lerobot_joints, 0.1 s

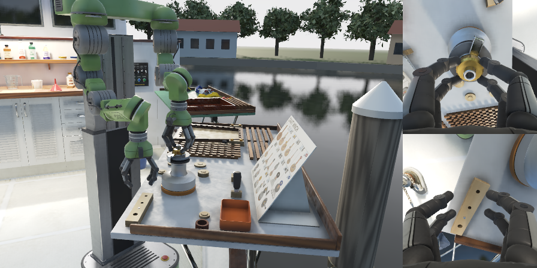R joints 11 -24 71 54 135 127 64, 463 -271 85, 0 0 -100, 49 87 0, 53, tips 18 -34 147, 18 34 147, -18 34 146, -18 -34 147. L joints -37 4 82 12 138 122 -166, 475 -95 165, 0 0 -100, -94 -34 0, 30, tips 19 23 146, 18 -23 146, -18 -22 146, -18 21 145. Torso joints 846. Base. Camera 1275 -889 549, -63 73 -28, 75 66 2
{"right_j1.pos": 10.9, "right_j2.pos": -23.9, "right_j3.pos": 71.5, "right_j4.pos": 54.0, "right_j5.pos": 135.4, "right_j6.pos": 126.6, "right_j7.pos": 63.6, "right_grip.pos": 42, "right_thumb_x.pos": 18.2, "right_thumb_y.pos": -34.2, "right_thumb_z.pos": 146.9, "right_index_x.pos": 18.4, "right_index_y.pos": 34.4, "right_index_z.pos": 146.7, "right_middle_x.pos": -18.4, "right_middle_y.pos": 33.9, "right_middle_z.pos": 146.4, "right_ring_x.pos": -18.4, "right_ring_y.pos": -34.0, "right_ring_z.pos": 146.8, "left_j1.pos": -36.6, "left_j2.pos": 4.2, "left_j3.pos": 82.0, "left_j4.pos": 12.3, "left_j5.pos": 137.8, "left_j6.pos": 122.1, "left_j7.pos": -165.7, "left_grip.pos": 23, "left_thumb_x.pos": 18.8, "left_thumb_y.pos": 23.0, "left_thumb_z.pos": 145.8, "left_index_x.pos": 18.4, "left_index_y.pos": -22.6, "left_index_z.pos": 145.8, "left_middle_x.pos": -18.4, "left_middle_y.pos": -22.0, "left_middle_z.pos": 145.7, "left_ring_x.pos": -18.4, "left_ring_y.pos": 21.4, "left_ring_z.pos": 145.5, "t1.pos": 845.7, "forward.pos": 0.0, "left.pos": 0.0, "turn_left.pos": 0.0}

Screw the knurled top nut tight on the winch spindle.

{"right_j1.pos": 10.9, "right_j2.pos": -24.0, "right_j3.pos": 71.5, "right_j4.pos": 54.1, "right_j5.pos": 135.3, "right_j6.pos": 126.7, "right_j7.pos": 63.6, "right_grip.pos": 42, "right_thumb_x.pos": 18.2, "right_thumb_y.pos": -34.4, "right_thumb_z.pos": 147.1, "right_index_x.pos": 18.4, "right_index_y.pos": 34.5, "right_index_z.pos": 146.6, "right_middle_x.pos": -18.4, "right_middle_y.pos": 33.8, "right_middle_z.pos": 146.3, "right_ring_x.pos": -18.4, "right_ring_y.pos": -34.7, "right_ring_z.pos": 146.1, "left_j1.pos": -36.6, "left_j2.pos": 4.2, "left_j3.pos": 82.0, "left_j4.pos": 12.5, "left_j5.pos": 137.5, "left_j6.pos": 122.7, "left_j7.pos": -164.1, "left_grip.pos": 25, "left_thumb_x.pos": 18.7, "left_thumb_y.pos": 23.7, "left_thumb_z.pos": 145.8, "left_index_x.pos": 18.4, "left_index_y.pos": -23.1, "left_index_z.pos": 145.6, "left_middle_x.pos": -18.4, "left_middle_y.pos": -22.5, "left_middle_z.pos": 145.5, "left_ring_x.pos": -18.4, "left_ring_y.pos": 22.2, "left_ring_z.pos": 145.4, "t1.pos": 845.8, "forward.pos": -0.1, "left.pos": 0.0, "turn_left.pos": 0.0}
